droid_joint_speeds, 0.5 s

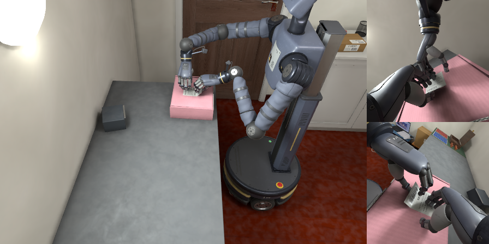R joints 70 24 -70 80 91 -75 -29, 538 -20 902, -14 -9 -99, 13 99 -11, 39, tips 15 20 124, 21 74 125, 4 74 125, -13 75 122, -28 77 109. L joints 21 13 -52 127 -24 -90 54, 483 21 908, 43 -8 -90, -90 -7 -42, 18, tips 15 -30 124, 21 -63 125, 4 -63 125, -13 -64 122, -27 -66 109. Torso joints 664. Base. Camera 518 1270 1879, 3 -71 -70, -100 -5 1

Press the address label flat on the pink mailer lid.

[-0.03, -0.01, -0.01, -0.02, -0.02, 0.02, -0.02, 0.59, 0.000, 0.000, 0.000, 0.000, 0.000, 0.000, 0.000, 0.000, 0.000, 0.000, 0.000, 0.000, 0.000, 0.000, 0.000, 0.00, 0.00, 0.00, 0.00, 0.00, 0.00, 0.00, 0.81, 0.000, 0.000, 0.000, 0.000, 0.000, 0.000, 0.000, 0.000, 0.000, 0.000, 0.000, 0.000, 0.000, 0.000, 0.000, 0.000, 0.000, 0.000, 0.000]
